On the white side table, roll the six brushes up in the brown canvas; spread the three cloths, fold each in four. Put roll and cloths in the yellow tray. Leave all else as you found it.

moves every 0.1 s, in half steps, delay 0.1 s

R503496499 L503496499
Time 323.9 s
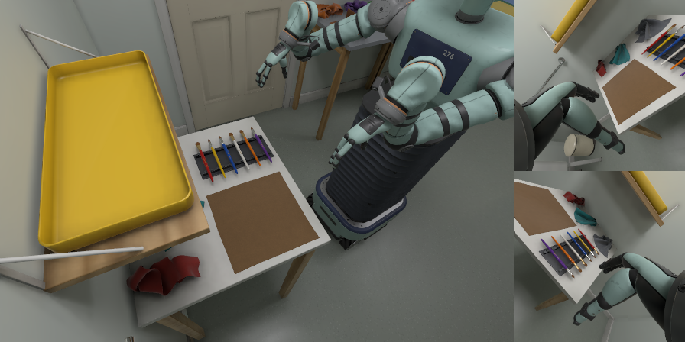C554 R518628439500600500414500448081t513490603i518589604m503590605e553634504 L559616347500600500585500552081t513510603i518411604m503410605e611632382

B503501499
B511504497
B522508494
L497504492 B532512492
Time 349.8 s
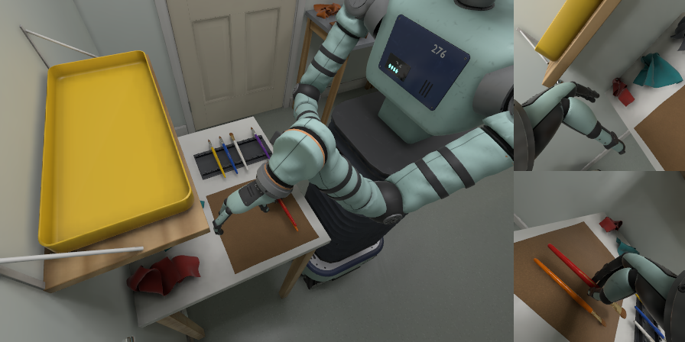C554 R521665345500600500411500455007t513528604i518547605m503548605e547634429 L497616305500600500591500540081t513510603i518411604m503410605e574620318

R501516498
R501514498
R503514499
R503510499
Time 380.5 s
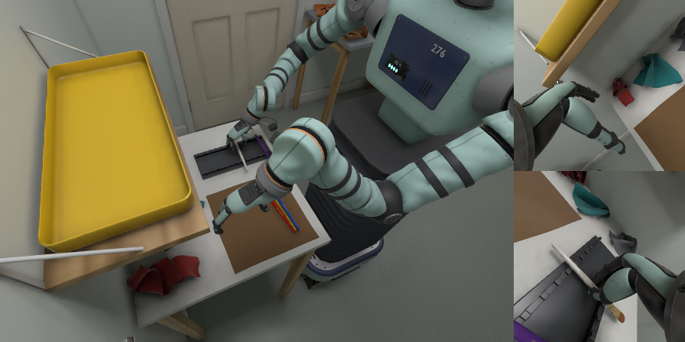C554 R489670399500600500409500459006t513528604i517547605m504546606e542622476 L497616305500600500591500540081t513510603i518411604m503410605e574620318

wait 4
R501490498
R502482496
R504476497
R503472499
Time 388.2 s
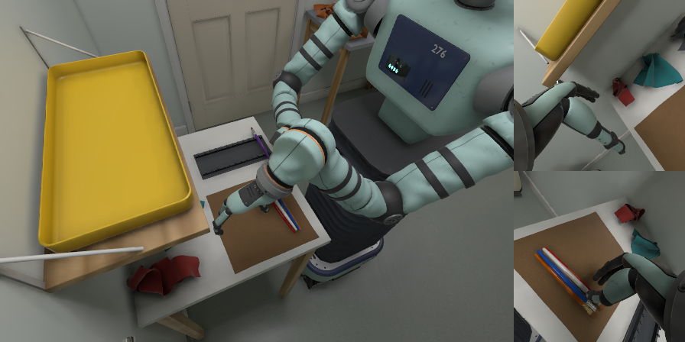C554 R519660348525596515418529450020t513523605i517556605m503556605e529622426 L497616305500600500591500540081t513510603i518411604m503410605e574620318

R494488562490510520500
R492490570489510521500
R492492574489510521500
R489492575490510520500e506496586
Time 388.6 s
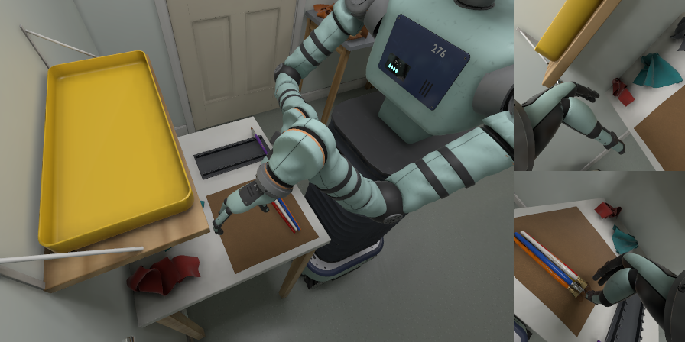C554 R517658362510599506411512455021t513523605i517556605m503557605e531625441 L497616305500600500591500540081t513510603i518411604m503410605e574620318

R489494571493508514500e503486580
R489498566496504509500
R490498564
R491500563501500503500
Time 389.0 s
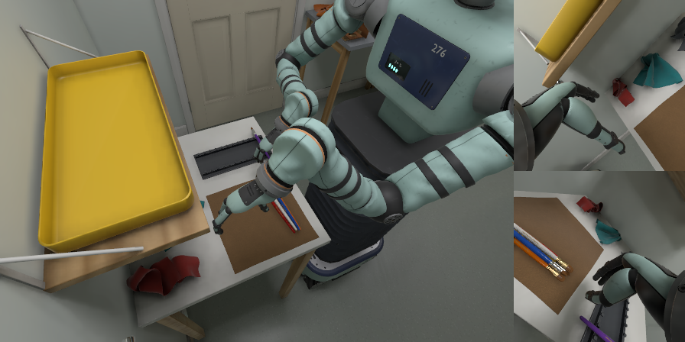C554 R514658377501600500409501459021t513523605i517556605m503557605e532623459 L497616305500600500591500540081t513510603i518411604m503410605e574620318

R490504564
R487504567e502462568
R489506566e503456566
R490508564
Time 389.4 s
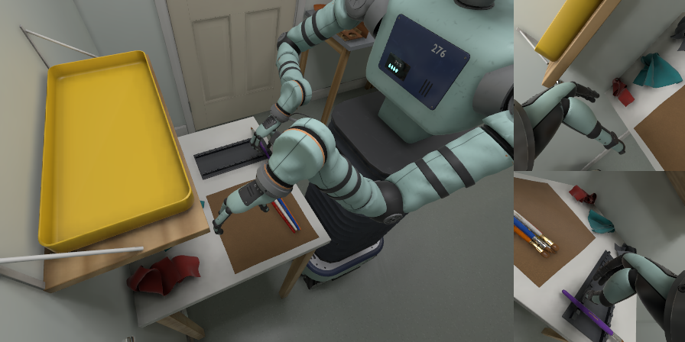C554 R511659392500600500409500459021t513523605i517556605m503557605e534616475 L497616305500600500591500540081t513510603i518411604m503410605e574620318

R489508557
R493508550
R496508536
R497510523
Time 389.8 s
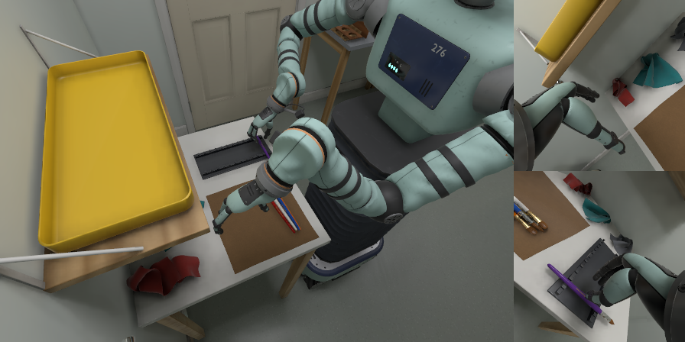C554 R509661404500600500409500459021t513523605i517556605m503557605e536608487 L497616305500600500591500540081t513510603i518411604m503410605e574620318

R498512513
R499516506
R501518503
R502520501
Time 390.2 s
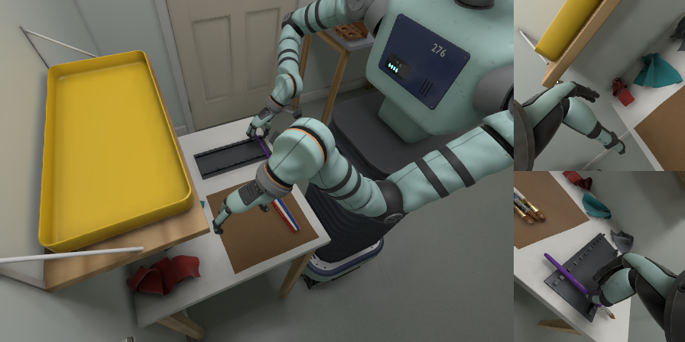C554 R508665407500600500409500459021t513523605i517556605m503557605e538606489 L497616305500600500591500540081t513510603i518411604m503410605e574620318

R502520501
R502516501
R502512501
R503506499
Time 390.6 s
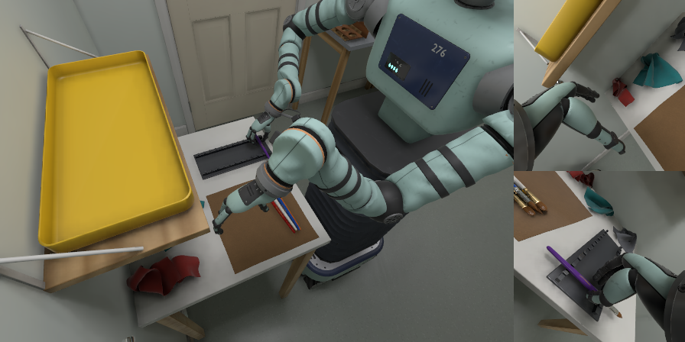C554 R508670407500600500409500459021t513523605i517556605m503557605e539608489 L497616305500600500591500540081t513510603i518411604m503410605e574620318

R503502499
hold
hold
Rt500503500i500497500m500498500
Rt500506500i500495500m500496500
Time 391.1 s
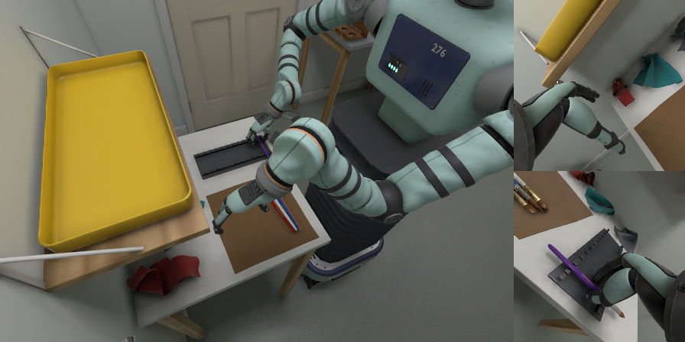C554 R508671407500600500409500459021t513523605i517556605m503557605e540609489 L497616305500600500591500540081t513510603i518411604m503410605e574620318

Ri500495500m500496500
Rt500505500i500494500m500496500
Rt500505500i500495500m500496500
Rt500505500i500494500m500496500
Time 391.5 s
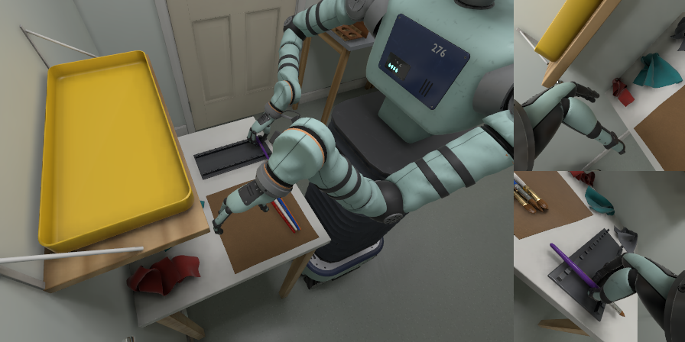C554 R508671407500600500409500459010t513528605i517550606m503552605e540609489 L497616305500600500591500540081t513510603i518411604m503410605e574620318

Rt500500499i500499499m500495500
Rm500495500
Rt500506499i500495499m501500500
Rt501512497i500493498m500501499
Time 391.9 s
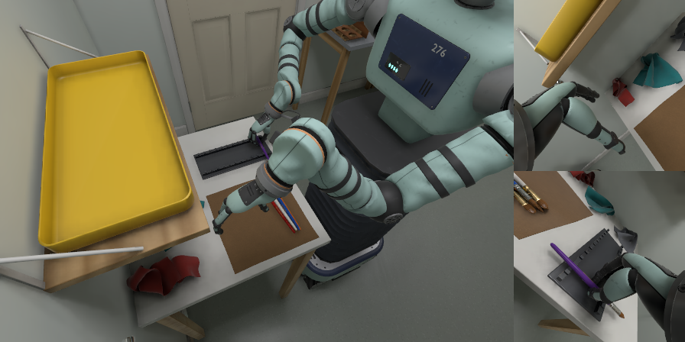C554 R508671407500600500409500459008t513527605i518549605m503548606e539609489 L497616305500600500591500540081t513510603i518411604m503410605e574620318

Rt501516496i500491498m500499499
Ri499491497m500497498
Rt501513496
hold
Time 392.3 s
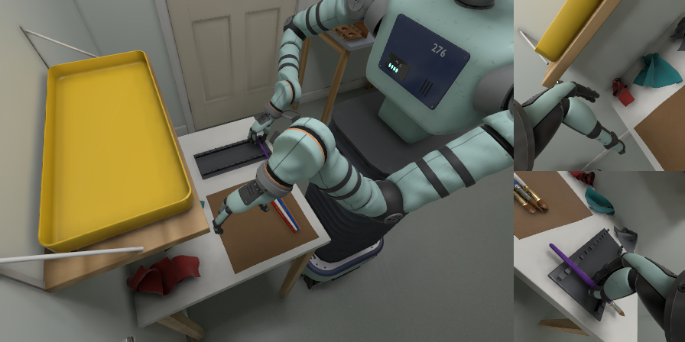C554 R508670407500600500409500459006t513530605i518548606m503549605e540609489 L497616305500600500591500540081t513510603i518411604m503410605e574620318

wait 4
R501498498
hold
hold
R501490498
R501480498e490490502
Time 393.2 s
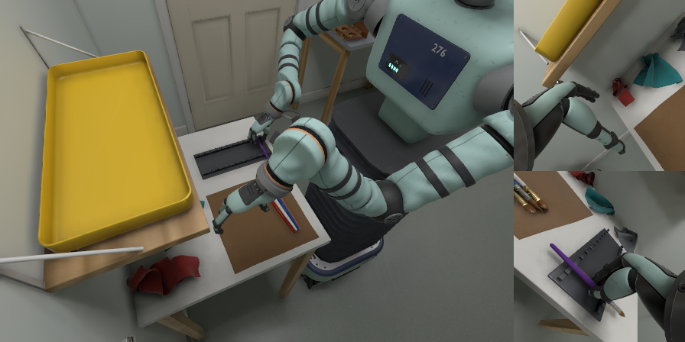C554 R508670407500600500409500459006t513530605i517548606m503549605e539609489 L497616305500600500591500540081t513510603i518411604m503410605e574620318

R504474497e487488503
R504470497
R504468497
R504466497
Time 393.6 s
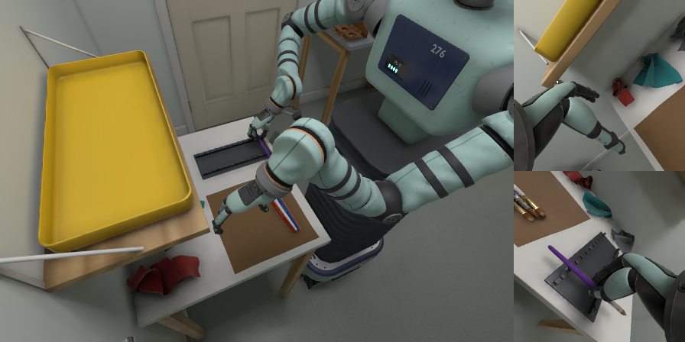C554 R508665407500600500409500459006t512530605i517548606m503549605e538606489 L497616305500600500591500540081t513510603i518411604m503410605e574620318

R504470496
R505478494
R504482487
R507486477
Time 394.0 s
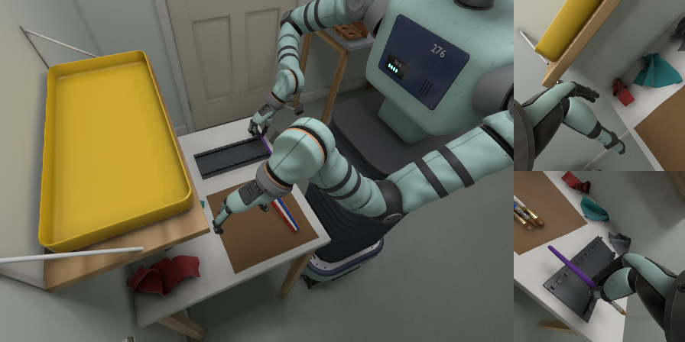C554 R508660406500600500409500459006t512530605i517548606m503549605e536605489 L497616305500600500591500540081t513510603i518411604m503410605e574620318

R512488463
R516488450500498500500
R517488439
R519490431500498500500e486540435
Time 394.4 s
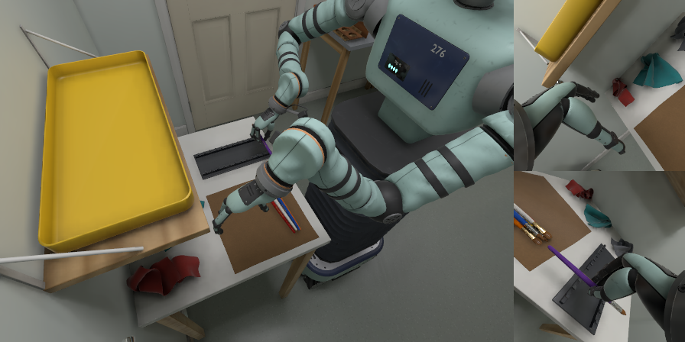C554 R510658397500600500409500458006t512530605i517548606m503549605e535611483 L497616305500600500591500540081t513510603i518411604m503410605e574620318

R520490428500496500500e486538430
R520492428e489536428
R519494431500498500500
R519494436
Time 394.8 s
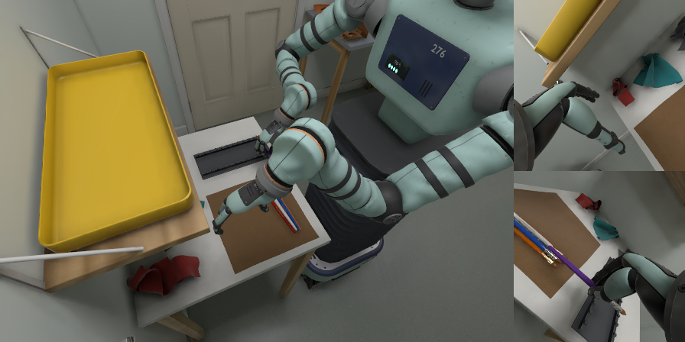C554 R514657381500600501410501456006t512530605i517548606m503549605e532620468 L497616305500600500591500540081t513510603i518411604m503410605e574620318

R518496437497496501500
R517498439
R518502437500498500500e497512438
R516504436500496500500
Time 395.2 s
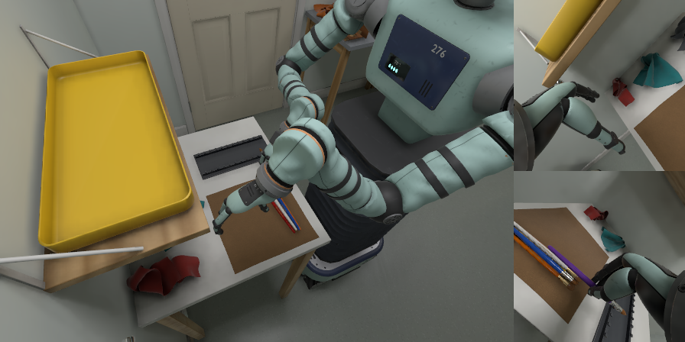C554 R518657367500600500411500455006t512530605i517548606m503549605e533625453 L497616305500600500591500540081t513510603i518411604m503410605e574620318

R516506436
R517508439
R513508446499498502500
R512508454499496502500
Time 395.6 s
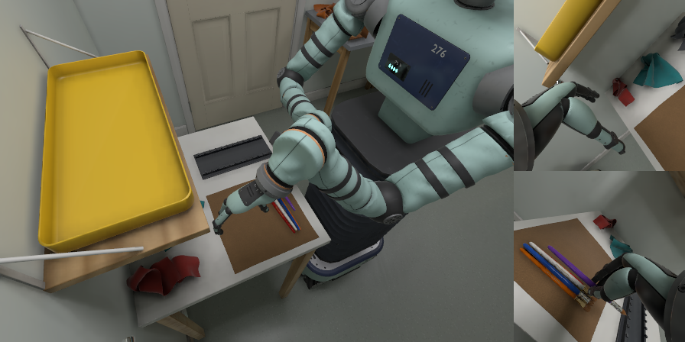C554 R521659353500600500412500453006t512530605i517548606m503549605e533627439 L497616305500600500591500540081t513510603i518411604m503410605e574620318

R511508465t503513496e495494469
R509510478
R506512487
R504512496
